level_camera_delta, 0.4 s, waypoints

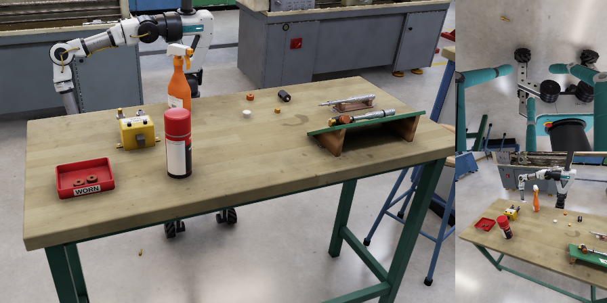R -501 1234 1726, 32 93 18, 11 -23 97, 65, tips 0 -39 199, 34 20 200, -34 19 199. Base. Camera 1714, 1 54 84, 100 -3 0

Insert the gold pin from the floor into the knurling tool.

R500606502501500499501t500501500i500500500m500501500 B500500500
